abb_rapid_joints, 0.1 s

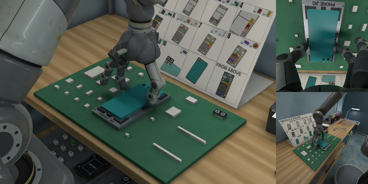R joints -1 39 29 105 -36 53 -67, 531 226 54, -6 1 -100, -9 100 2, 86, tips 0 -55 176, 30 101 173, 0 54 179, -30 100 173. Torso joints 775. Base. Camera -72 -533 692, 52 65 -55, 77 -63 -2
MoveAbsJ [-1.2,38.5,29.4,105.2,-36.0,52.8,-67.3], vmax, fine, tool0;
g_MoveTo 85.9;
Set_thumb [0.0,-55.0,176.1];
Set_index [30.3,100.7,173.4];
Set_middle [0.0,54.2,178.8];
Set_ring [-30.3,100.3,173.3];
Set_torso [775.1];
Set_base [0.0,0.0,0.0];

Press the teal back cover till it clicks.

MoveAbsJ [-1.5,36.7,29.4,106.9,-36.0,51.8,-66.0], vmax, fine, tool0;
g_MoveTo 75.0;
Set_thumb [0.0,-47.0,173.1];
Set_index [30.3,124.7,156.5];
Set_middle [0.0,47.2,177.8];
Set_ring [-30.3,124.3,157.3];
Set_base [-0.2,0.0,0.0];
